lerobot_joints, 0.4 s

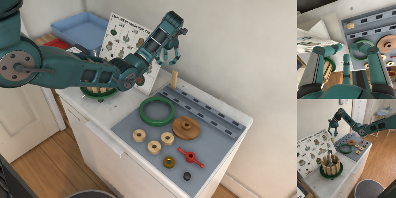R joints -10 47 70 31 -85 138, 646 162 204, 6 6 -100, -53 -84 -8, 27, tips 0 -22 152, 19 11 152, -19 11 152. Torso joints 759. Base. Camera 88 -459 789, 42 57 -71, 81 -59 1
{"j1.pos": -9.8, "j2.pos": 47.3, "j3.pos": 70.4, "j4.pos": 31.0, "j5.pos": -84.5, "j6.pos": 138.1, "grip.pos": 19, "thumb_x.pos": 0.0, "thumb_y.pos": -21.9, "thumb_z.pos": 152.0, "index_x.pos": 19.0, "index_y.pos": 11.0, "index_z.pos": 151.9, "middle_x.pos": -19.3, "middle_y.pos": 11.1, "middle_z.pos": 152.3, "t1.pos": 758.9, "forward.pos": 0.0, "left.pos": 0.0, "turn_left.pos": 0.0}

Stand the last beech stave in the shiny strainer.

{"j1.pos": -9.4, "j2.pos": 50.9, "j3.pos": 54.2, "j4.pos": 23.7, "j5.pos": -66.4, "j6.pos": 142.6, "grip.pos": 19, "thumb_x.pos": 0.0, "thumb_y.pos": -21.3, "thumb_z.pos": 152.0, "index_x.pos": 19.0, "index_y.pos": 11.0, "index_z.pos": 151.8, "middle_x.pos": -19.4, "middle_y.pos": 11.0, "middle_z.pos": 152.2, "t1.pos": 758.9, "forward.pos": 0.0, "left.pos": 0.0, "turn_left.pos": 0.0}
